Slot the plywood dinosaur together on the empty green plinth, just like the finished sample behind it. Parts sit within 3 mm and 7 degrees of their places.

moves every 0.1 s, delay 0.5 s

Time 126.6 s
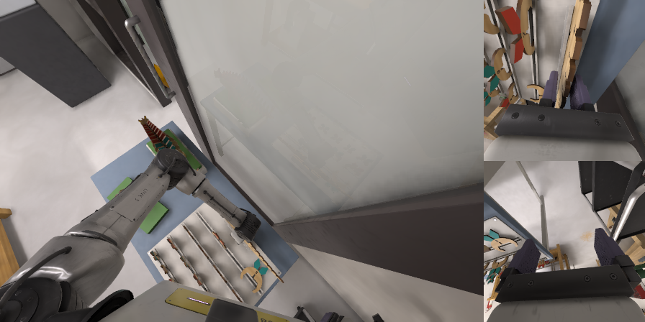C569 R577689168485595472559486421094e564610110 L497708247485598487573519566024e443628294

hold
hold
hold
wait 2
L501495501
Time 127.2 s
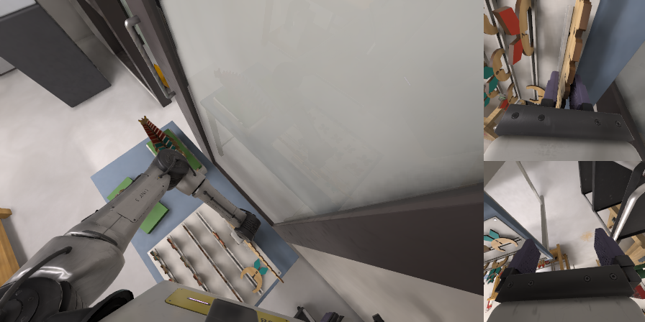C569 R577689168485595472559486421094e564610110 L497708247485598487573519566017e443628294

L501488502
L499477504
L494469505
L480466508501499499500
L466468512
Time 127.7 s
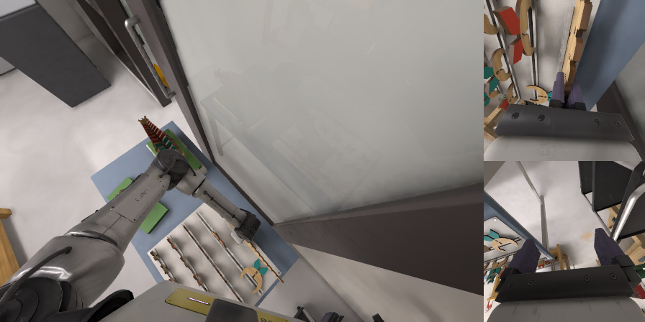C569 R577689168485595472559486421094e564610110 L497708247485598487572519566006e443628294

L454475514501498499500e454474514
L450482514501497499500
L447487514502497499500
L446491514502498499500
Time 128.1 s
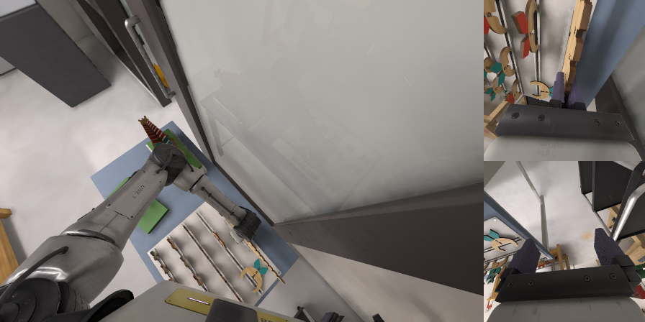C569 R577689168485595472559486421094e564610110 L497699248486598487573519566006e441624297

L446494514502498499500
L446496514502498499500e433482479
L446497514502498499500e432483471
L445499513502497499500e432482463
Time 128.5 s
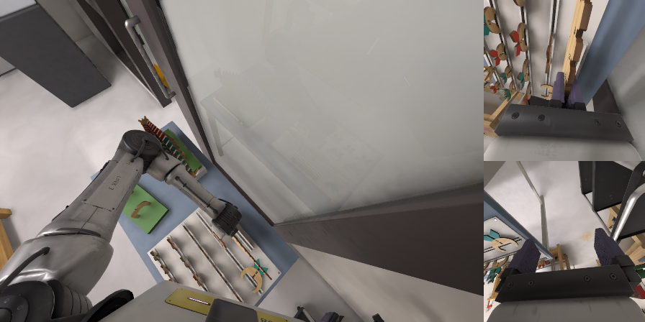C569 R577689168485595473559486421094e564610110 L477688254489599489571516569006e416611303

L446500513502497499500e439478462
L445500513502498499500e445476458
L445500514502498499500e450475455
L445500514502497499500
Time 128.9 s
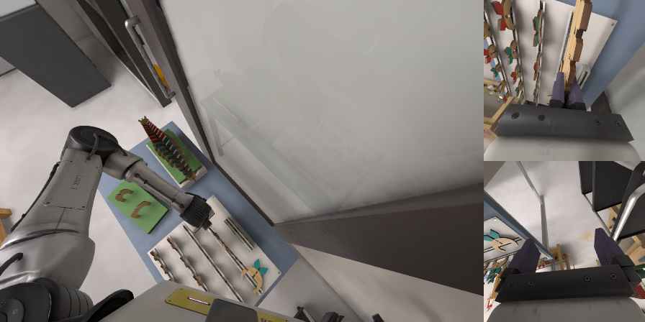C569 R577689168485595473559486421094e564610110 L454685261491599492569512571006e388603295

L446500514502497498500
L446500514
L446501513502498499500
L446501513502497499500
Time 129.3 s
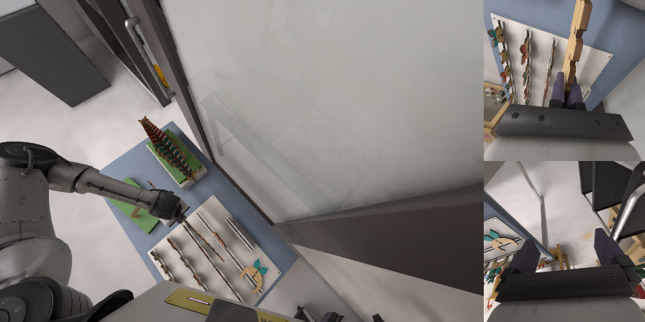C569 R577689168485595473559486421094e564610110 L431685267493600494567509574006e364593278

L445501513502497499500
L445501514502497499500
L446501514502498499500
L447501513502498499500
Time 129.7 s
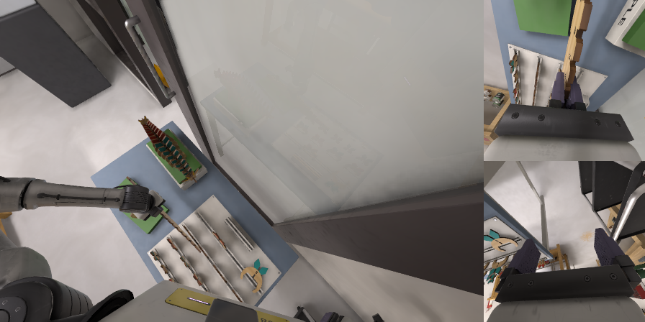C569 R577689168485595473559486421094e564610110 L410685272495600496564506576006e353584264

L453503511501498499500
L462505510501498499500
L478509506
L492511502
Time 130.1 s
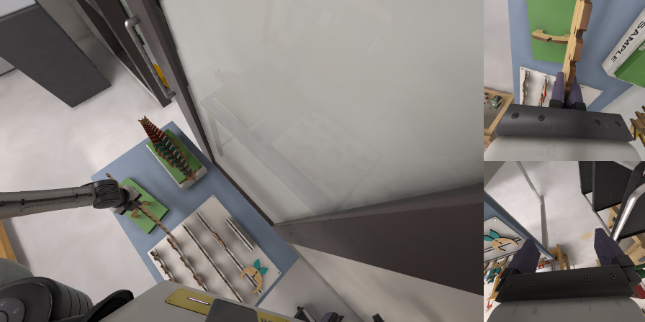C569 R577689168485595472559486421094e564610110 L384686278498600499561502579006e345575248

L500508500
hold
hold
hold
